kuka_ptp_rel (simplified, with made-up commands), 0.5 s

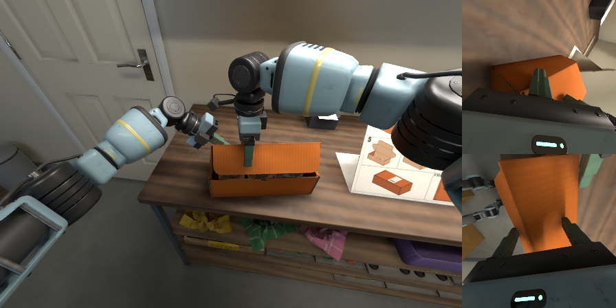R joints 126 7 -101 65 106 -89 -37, 571 -26 971, -7 -1 -100, 100 7 -7, 87. L joints 95 16 -60 52 103 -69 26, 665 38 906, 5 -76 -65, 5 -65 76, 0. Torso joints 409. Base. Camera 194 3 1319, 72 3 -69, 4 -100 0

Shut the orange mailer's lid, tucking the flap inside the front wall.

R: PTP_REL {A1 -1.23, A2 -0.98, A3 -0.56, A4 -2.01, A5 -2.30, A6 1.95, A7 -1.16}
R: GRIP(77.7)
